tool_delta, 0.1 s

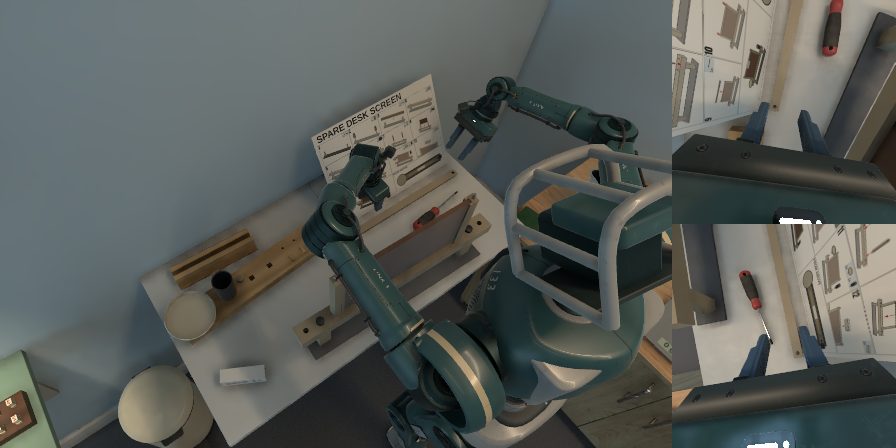R 349 1062 881, -41 87 -28, -57 0 82, 42. L 98 1059 706, 14 99 10, 57 0 -82, 42. Base. Camera 1220, 0 86 51, 100 0 0

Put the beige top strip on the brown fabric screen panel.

R501499500500500500500 L499501499500500500500 B511488500
